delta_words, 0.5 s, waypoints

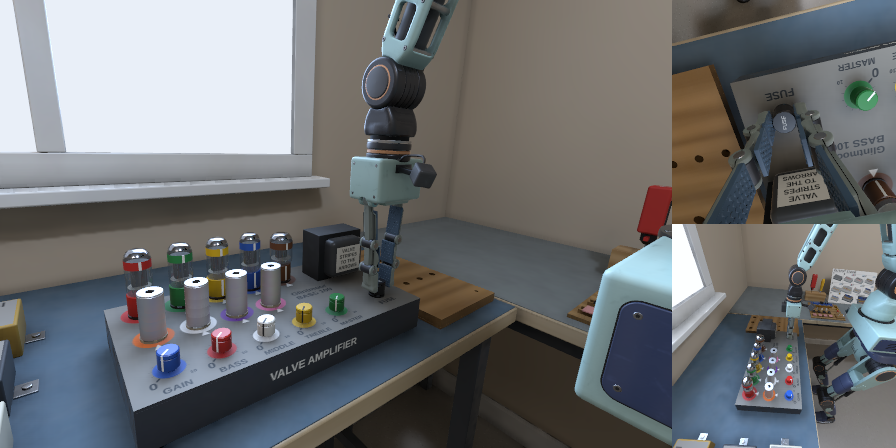R 77 207 509, 0 100 -1, -75 0 -66, 25. Base. Camera 297, 1 24 97, 100 -5 0

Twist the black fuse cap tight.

R down 1 away 1 cw 61 close 13 B500500500
